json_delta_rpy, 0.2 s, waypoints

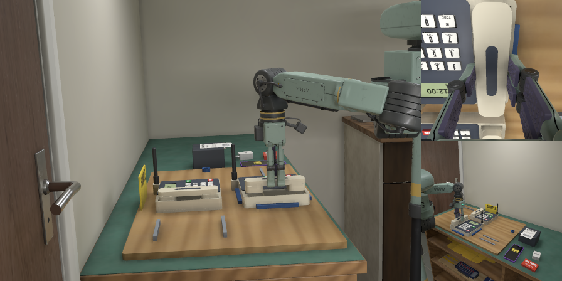R 566 68 85, 0 0 -100, 0 100 0, 39. Base. Camera 745 1412 436, -1 -98 -18, -100 2 -5

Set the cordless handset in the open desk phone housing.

{"arm": {"position": {"x": -0.2, "y": 0.6, "z": -7.3}, "rotation": {"roll": -0.2, "pitch": -0.6, "yaw": 0.4}, "grip": 0.25}}
